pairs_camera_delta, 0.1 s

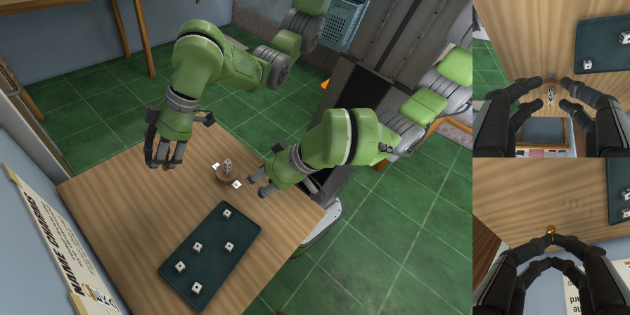R -174 5 527, -45 71 55, 46 71 -54, 0, tips 18 -4 146, 18 8 146, -18 5 145, -18 -4 145. L 62 50 557, -37 32 87, -71 50 -49, 24, tips 18 20 146, 18 -20 147, -18 -19 146, -18 20 147. Base. Camera 571, 9 -63 -77

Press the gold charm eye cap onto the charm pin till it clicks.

R: position x=+51 y=-13 z=+15 rotation rx=+0.7 ry=-1.9 rz=-2.9 thumb thumb_x=+0 thumb_y=+24 thumb_z=-15 index index_x=+0 index_y=-35 index_z=-24 middle middle_x=+0 middle_y=-32 middle_z=-22 ring ring_x=+0 ring_y=+32 ring_z=-22 | L: position x=+0 y=+0 z=+0 rotation rx=-0.1 ry=+0.0 rz=+0.0 thumb thumb_x=+0 thumb_y=+0 thumb_z=+0 index index_x=+0 index_y=+0 index_z=+0 middle middle_x=+0 middle_y=+0 middle_z=+0 ring ring_x=+0 ring_y=+0 ring_z=+0 | base forward=+0 left=+0 turn_left=+0.0
